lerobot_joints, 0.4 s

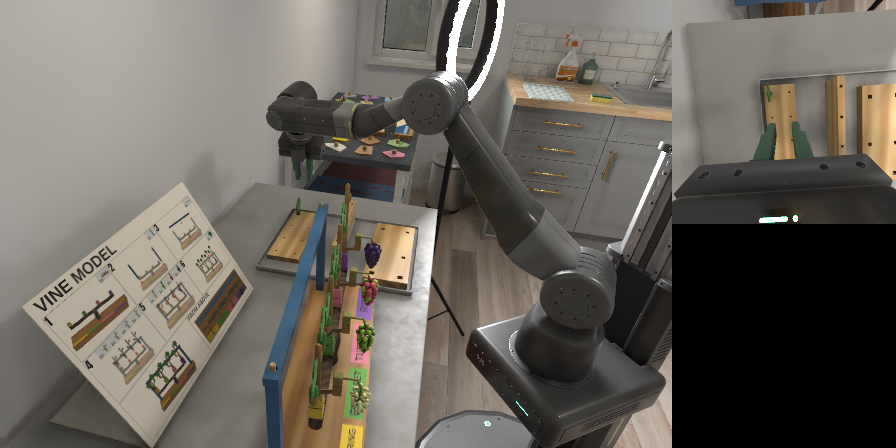R joints 53 56 41 -14 80 73, 392 -627 183, -14 -20 -97, -84 55 1, 22. Torso joints 408. Base. Camera 742 434 692, -34 -79 -51, -93 37 4
{"j1.pos": 52.6, "j2.pos": 55.5, "j3.pos": 40.5, "j4.pos": -13.9, "j5.pos": 79.7, "j6.pos": 72.7, "grip.pos": 20, "t1.pos": 408.1, "forward.pos": 0.0, "left.pos": 0.0, "turn_left.pos": 0.0}

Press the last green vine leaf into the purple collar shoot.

{"j1.pos": 55.8, "j2.pos": 67.5, "j3.pos": 28.4, "j4.pos": -16.5, "j5.pos": 77.7, "j6.pos": 71.1, "grip.pos": 20, "t1.pos": 408.1, "forward.pos": -0.2, "left.pos": 0.0, "turn_left.pos": 0.0}
